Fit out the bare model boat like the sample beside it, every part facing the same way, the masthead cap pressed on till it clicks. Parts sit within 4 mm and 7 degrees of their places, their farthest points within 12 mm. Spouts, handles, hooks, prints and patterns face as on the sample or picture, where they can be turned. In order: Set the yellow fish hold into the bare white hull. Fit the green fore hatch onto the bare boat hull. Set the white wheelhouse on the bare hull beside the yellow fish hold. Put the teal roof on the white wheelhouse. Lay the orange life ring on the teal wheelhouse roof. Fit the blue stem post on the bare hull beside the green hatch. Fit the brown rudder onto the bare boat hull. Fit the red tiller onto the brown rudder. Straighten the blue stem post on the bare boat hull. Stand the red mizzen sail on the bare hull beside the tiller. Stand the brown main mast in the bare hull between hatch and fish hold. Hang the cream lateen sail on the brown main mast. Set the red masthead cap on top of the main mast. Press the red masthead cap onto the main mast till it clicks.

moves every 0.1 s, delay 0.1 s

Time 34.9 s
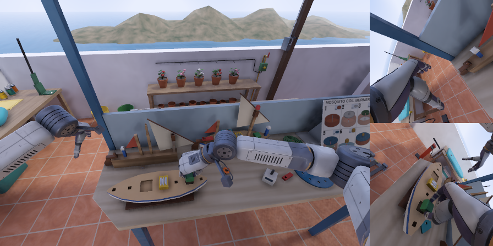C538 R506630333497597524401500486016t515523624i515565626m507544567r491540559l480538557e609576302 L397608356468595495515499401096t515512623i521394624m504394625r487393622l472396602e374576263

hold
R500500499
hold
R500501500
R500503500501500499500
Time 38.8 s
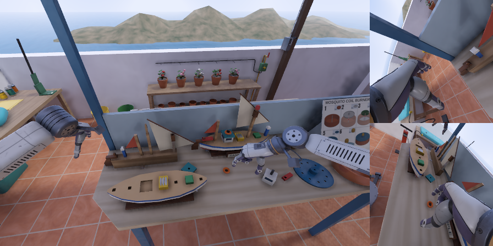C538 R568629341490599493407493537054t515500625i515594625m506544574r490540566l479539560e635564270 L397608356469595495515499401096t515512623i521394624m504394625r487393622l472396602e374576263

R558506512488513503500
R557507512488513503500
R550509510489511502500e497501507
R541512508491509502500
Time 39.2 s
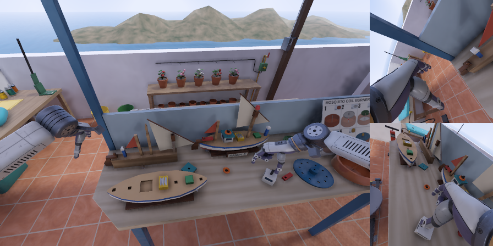C538 R591631345483596480415497553054t515500625i515594625m506544574r490540566l479539560e636564269 L397608356468595495515499401096t515512623i521394624m504394625r487393622l472396602e374576263

R524514504495506501500
R510515500
R501510499
hold
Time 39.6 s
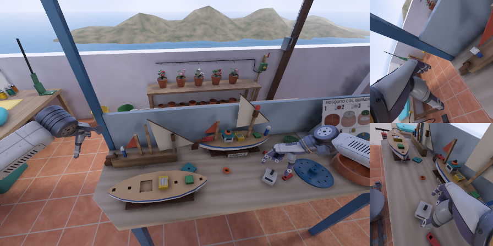C538 R602636347479594473421500561054t515500625i515594625m506544574r490540566l479539560e635565271 L397608356468595495515499401096t515512623i521394624m504394625r487393622l472396602e374576263

hold
hold
R500500500
R500503500t500504500i500493501
R500507499
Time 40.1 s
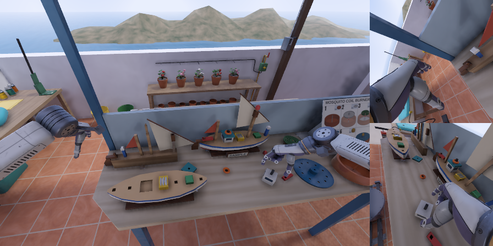C538 R602637347479594473421500561054t515500625i515594625m506544574r490540566l479539560e635566271 L397608356468595495515499401096t515512623i521394624m504394625r487393622l472396602e374576263

R499512498i500494500
R498516497499500500500t500503500i500496500
R497517498t500503500i500496500
R498516498t500503500i500495500
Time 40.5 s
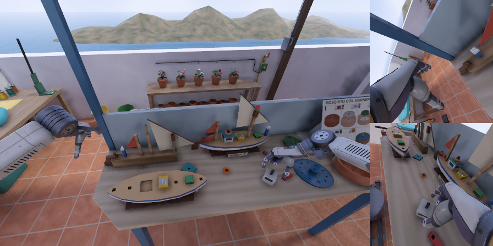C538 R601641346479594473421500561046t515504625i515586625m506544574r490540566l479539560e634567272 L397608356468595495515499401096t515512623i521394624m504394625r487393622l472396602e374576263

R499512498t500503500i500496500
R499510498t500503500i500495500
R499507499t500503500i500495500
Rt500503500i500495500
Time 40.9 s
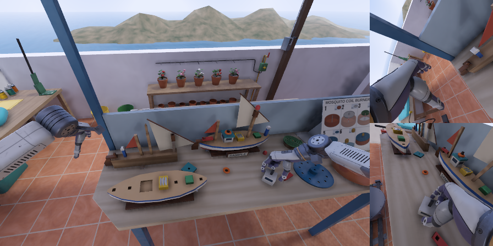C538 R601647345479594472421500561039t515508625i515580626m506544574r490540566l479539560e633569273 L397608356468595495515499401096t515512623i521394624m504394625r487393622l472396602e374576263

Rt500503500i500495500
Rt500504500i500495500
Rt500504500i500495500
Rt500504500i500494500
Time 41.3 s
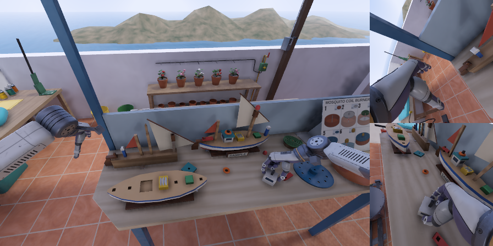C538 R601647345479594472421500561033t515512625i515574626m506544574r490540566l479539560e633570273 L397608356468595495515499401096t515512623i521394624m504394625r487393622l472396602e374576263

Rt500502499i500497499
Rt501509499i501491498m500500498r500500498l500500499
Rt501516498i501485496m501500497r500500497l501500497
Rt501518498i502483496m501500497
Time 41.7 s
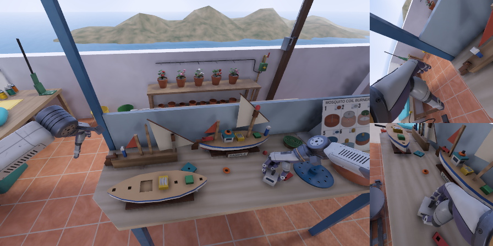C538 R601647345479594472421500561030t515513624i515572625m506544573r490540565l479539559e633570273 L397608356468595495515499401096t515512623i521394624m504394625r487393622l472396602e374576263

Rt501519497i502482496m500500497r500500497l501500497
Rm500500497r500500497
Rm500500497r500500497l500500498
Rm500500497l501499501
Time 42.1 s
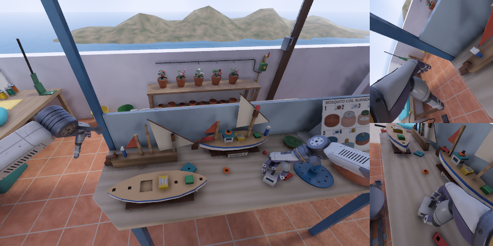C538 R601647345479594472421500561029t515514624i515572625m506544569r491540561l479539555e633570273 L397608356468595495515499401096t515512623i521394624m504394625r487393622l472396602e374576263

hold
hold
Rl501499502
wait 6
R499492500
R496484500
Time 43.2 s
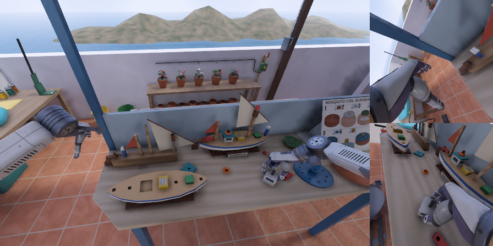C538 R601647345479594472421500561028t515514624i515572625m506544567r491540560l480537557e633570273 L397608356468595495515499401096t515512623i521394624m504394625r487393622l472396602e374576263

R485476498500503500500
R472474496500505500500
R458473493501507499500
R449473493501508499500
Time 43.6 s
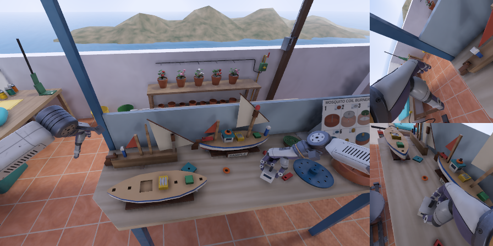C538 R593639344478594473423501564028t515514624i515572625m506544567r491540560l480537557e635566270 L397608356468595495515499401096t515512623i521394624m504394625r487393622l472396602e374576263

R446474492500509500500
R446474493500510500500
R445473493500510500500
R445473493501510500500
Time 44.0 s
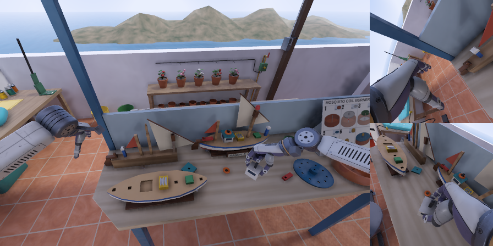C538 R573629342477594477432501573028t515514624i515572625m506544567r491540560l480537557e637562266 L397608356468595495515499401096t515512623i521394624m504394625r487393622l472396602e374576263

R446474493500510500500e496496512
R445474492500510500500
R445476492500509500500
R444479492500509500500
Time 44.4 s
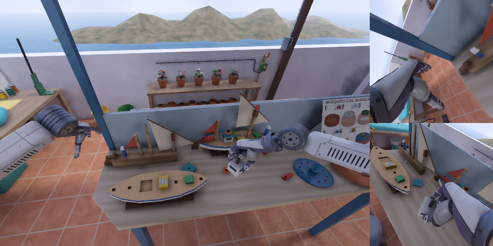C538 R551618339475595481442501581028t515514624i515572625m506544567r491540560l480537557e636561270 L397608356468595495515499401096t515512623i521394624m504394625r487393622l472396602e374576263

R443483493500510499500
R442487493500511499500
R441493492500511499500
R440497492501510500500
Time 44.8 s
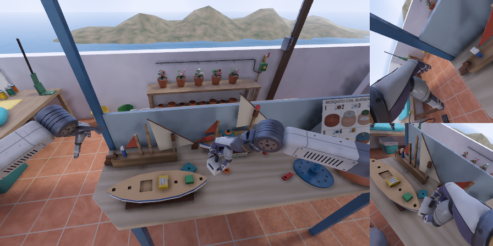C538 R529612336474595484453501588028t515514624i515572625m506544567r491540560l480537557e629564283 L397608356468595495515499401096t515512623i521394624m504394625r487393622l472396602e374576263

R439502492501510500500e455517547
R439506492501510500500e450517546
R441509492500510499500
R441510492500509499500
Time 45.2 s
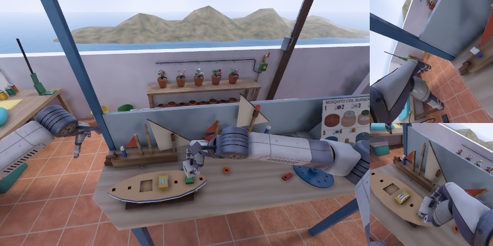C538 R505613333472596489464500593028t515514624i515572625m506544567r491540560l480537557e613570300 L397608356468595495515499401096t515512623i521394624m504394625r487393622l472396602e374576263

R440510492500509499500
R440510491501509500500
R440510491501510500500e430515522
R442510491501510500500
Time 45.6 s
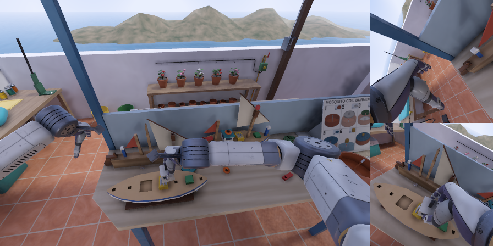C538 R482617330472596493476500597028t515514624i515572625m506544567r491540560l480537557e589578313 L397608356468595495515499401096t515512623i521394624m504394625r487393622l472396602e374576263

R450514493501508499500
R462519494500506499500
R479521497
R492518499
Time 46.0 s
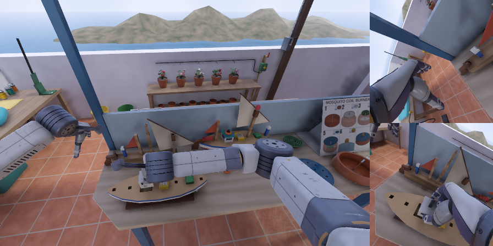C538 R465623328473596496486500599028t515514624i515572625m506544567r491540560l480537557e565584318 L397608356468595495515499401096t515512623i521394624m504394625r487393622l472396602e374576263

R500511500
hold
hold
hold
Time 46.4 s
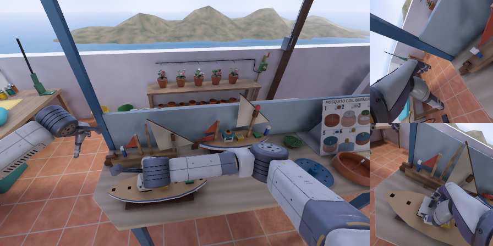C538 R463627328473596496486500599028t515514624i515572625m506544567r491540560l480537557e563587316 L397608356468595495515499401096t515512623i521394624m504394625r487393622l472396602e374576263

R499501500501500500500
R499502500
R499504499
R500504500e499499500
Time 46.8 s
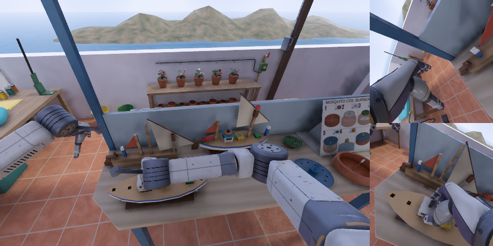C538 R463628328473596497486499599028t515514624i515572625m506544567r491540560l480537557e563587316 L397608356468595495515499401096t515512623i521394624m504394625r487393622l472396602e374576263

R499504500e498498501
R498502500
R499502500500500502500
R501502500500500504500
